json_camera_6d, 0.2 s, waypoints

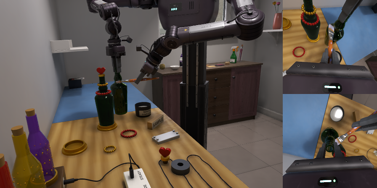R -125 -124 1066, 6 96 28, 63 18 -76, 26. L -18 -66 1029, -55 68 49, 19 -47 86, 10. Base. Camera 429, -6 -96 -27
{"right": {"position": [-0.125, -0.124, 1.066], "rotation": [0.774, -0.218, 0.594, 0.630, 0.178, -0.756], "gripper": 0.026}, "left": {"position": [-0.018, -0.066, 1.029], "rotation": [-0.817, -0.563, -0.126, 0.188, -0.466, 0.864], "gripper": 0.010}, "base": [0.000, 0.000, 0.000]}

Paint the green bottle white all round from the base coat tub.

{"right": {"position": [-0.125, -0.125, 1.065], "rotation": [0.775, -0.214, 0.595, 0.630, 0.175, -0.757], "gripper": 0.000}, "left": {"position": [-0.018, -0.067, 1.029], "rotation": [-0.816, -0.565, -0.122, 0.195, -0.468, 0.862], "gripper": 0.000}, "base": [0.000, 0.000, 0.000]}
